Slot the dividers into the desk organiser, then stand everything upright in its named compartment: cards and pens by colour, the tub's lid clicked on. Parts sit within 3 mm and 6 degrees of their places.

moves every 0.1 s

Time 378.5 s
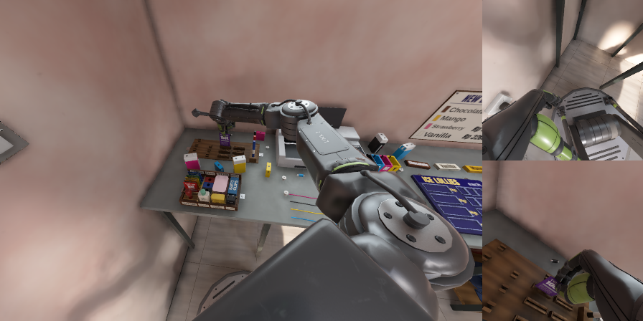C549 R481627408500600504513496599000t515540624i524553625m506552625r491540561l479540555e539562339 L448698220567574496553448433096t515512623i521394624m504394625r487393622l472396602e464613150 E467548

R494466484500500501500r500500497l500500498e509481502
R490469475
R485474466501500502500
R482479460501500503500r499501498l500501498
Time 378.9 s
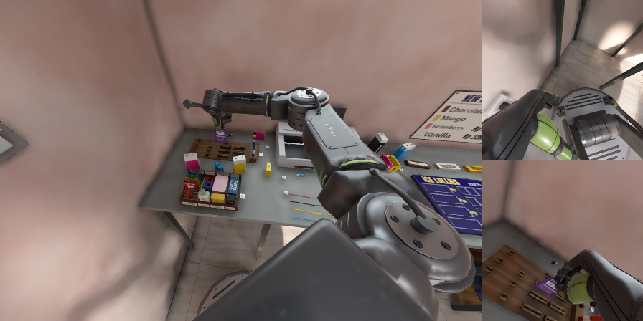C549 R476614399498600505513495599000t515540624i524553625m506552625r491540558l479540553e543555340 L448698221567574496553448433096t515512623i521394624m504394625r487393622l472396602e464613150 E467548

R480484456500500503500
R479487454500500503500e496491499
R479488453500500503500r500501499l500501499
R479488453500500502500
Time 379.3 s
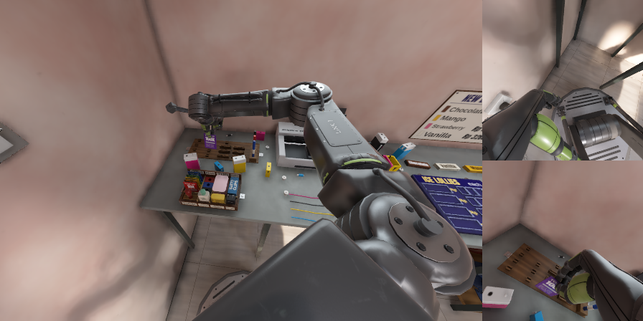C549 R468609382494600506514495599000t515540624i524553625m506552625r490541557l479541551e542552340 L448698221567574496553448433096t515512623i521394624m504394625r487393622l472396602e464613150 E467548

R479490454500500502500
R480494455500500503500r500502499
R483505460500500503500
R485517466500500502500e482508498
